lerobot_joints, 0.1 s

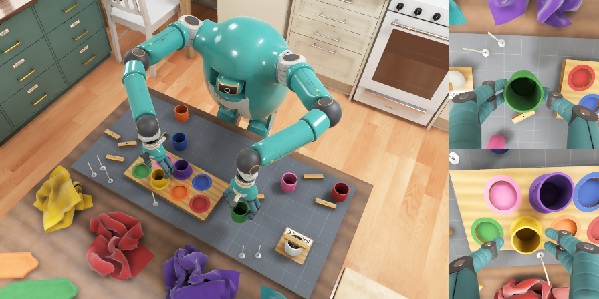R joints 119 31 -90 58 108 -85 -40, 595 -22 96, 0 1 -100, 0 100 1, 63, tips 0 -40 146, 12 40 147, -12 39 147. L joints 118 72 -95 78 105 -80 120, 600 320 131, 12 0 -99, 0 -100 0, 48, tips 0 33 145, 12 -32 146, -12 -32 146. Torso joints 433. Base. Camera 1129 569 1207, -52 -31 -79, -51 86 1
{"right_j1.pos": 119.2, "right_j2.pos": 31.4, "right_j3.pos": -90.2, "right_j4.pos": 58.4, "right_j5.pos": 108.3, "right_j6.pos": -84.6, "right_j7.pos": -39.6, "right_grip.pos": 50, "right_thumb_x.pos": 0.0, "right_thumb_y.pos": -40.5, "right_thumb_z.pos": 145.6, "right_index_x.pos": 11.5, "right_index_y.pos": 40.1, "right_index_z.pos": 146.8, "right_middle_x.pos": -11.5, "right_middle_y.pos": 39.3, "right_middle_z.pos": 146.8, "left_j1.pos": 117.6, "left_j2.pos": 71.7, "left_j3.pos": -94.9, "left_j4.pos": 78.3, "left_j5.pos": 105.3, "left_j6.pos": -79.5, "left_j7.pos": 119.8, "left_grip.pos": 38, "left_thumb_x.pos": 0.0, "left_thumb_y.pos": 33.2, "left_thumb_z.pos": 145.2, "left_index_x.pos": 11.5, "left_index_y.pos": -32.5, "left_index_z.pos": 146.4, "left_middle_x.pos": -11.5, "left_middle_y.pos": -31.8, "left_middle_z.pos": 146.3, "t1.pos": 433.2, "forward.pos": 0.0, "left.pos": 0.0, "turn_left.pos": 0.0}

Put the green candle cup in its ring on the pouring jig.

{"right_j1.pos": 119.8, "right_j2.pos": 38.6, "right_j3.pos": -89.0, "right_j4.pos": 71.9, "right_j5.pos": 109.2, "right_j6.pos": -85.0, "right_j7.pos": -33.2, "right_grip.pos": 53, "right_thumb_x.pos": 0.0, "right_thumb_y.pos": -42.3, "right_thumb_z.pos": 145.5, "right_index_x.pos": 11.5, "right_index_y.pos": 41.1, "right_index_z.pos": 146.7, "right_middle_x.pos": -11.5, "right_middle_y.pos": 41.3, "right_middle_z.pos": 146.7, "left_j1.pos": 121.1, "left_j2.pos": 76.2, "left_j3.pos": -93.5, "left_j4.pos": 85.5, "left_j5.pos": 106.0, "left_j6.pos": -83.4, "left_j7.pos": 123.5, "left_grip.pos": 27, "left_thumb_x.pos": 0.0, "left_thumb_y.pos": 18.0, "left_thumb_z.pos": 141.6, "left_index_x.pos": 11.5, "left_index_y.pos": -20.0, "left_index_z.pos": 143.5, "left_middle_x.pos": -11.5, "left_middle_y.pos": -20.4, "left_middle_z.pos": 143.4, "t1.pos": 433.3, "forward.pos": -0.1, "left.pos": 0.0, "turn_left.pos": 0.0}
